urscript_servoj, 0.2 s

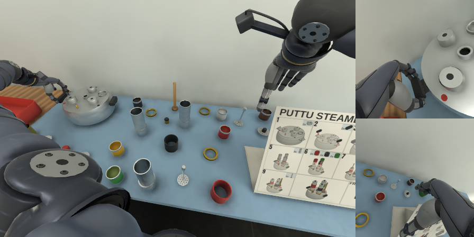R joints 111 14 -82 98 -105 96 -98, 508 36 308, 0 0 -100, 100 0 0, 96, tips 15 -12 123, 21 106 124, 4 106 125, -13 107 122, -28 104 102. L joints 47 99 -78 36 147 -49 -48, 265 877 91, 1 0 -100, -87 -50 -1, 52, tips 15 -14 124, 24 -81 126, 6 -81 126, -10 -43 56, -22 -42 51. Torso joints 620. Base. Head 35 45. Camera 117 47 534, 58 40 -71, 57 -82 0
servoj([1.9431, 0.2357, -1.4239, 1.7024, -1.8250, 1.6834, -1.7092]) # right
rq_move(0) # right
set_thumb([0.015, -0.012, 0.123]) # right
set_index([0.021, 0.106, 0.124]) # right
set_middle([0.004, 0.106, 0.125]) # right
set_ring([-0.013, 0.107, 0.122]) # right
set_little([-0.028, 0.104, 0.102]) # right
servoj([0.8181, 1.7206, -1.3602, 0.6350, 2.5592, -0.8486, -0.8439]) # left
rq_move(117) # left
set_thumb([0.015, -0.014, 0.124]) # left
set_index([0.024, -0.081, 0.126]) # left
set_middle([0.006, -0.081, 0.126]) # left
set_ring([-0.010, -0.043, 0.056]) # left
set_little([-0.022, -0.042, 0.051]) # left
set_torso([0.620])
set_base([0.000, 0.000, 0.0000])
set_head([0.6115, 0.7868])

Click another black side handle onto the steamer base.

servoj([1.9431, 0.2374, -1.4236, 1.7045, -1.8249, 1.6834, -1.7085]) # right
servoj([0.8187, 1.7270, -1.3599, 0.6433, 2.5603, -0.8444, -0.8426]) # left
rq_move(155) # left
set_thumb([0.016, -0.023, 0.123]) # left
set_index([0.024, -0.075, 0.125]) # left
set_middle([0.006, -0.075, 0.125]) # left
set_ring([-0.010, -0.043, 0.055]) # left
set_little([-0.021, -0.042, 0.051]) # left
set_base([0.000, 0.000, -0.0002])
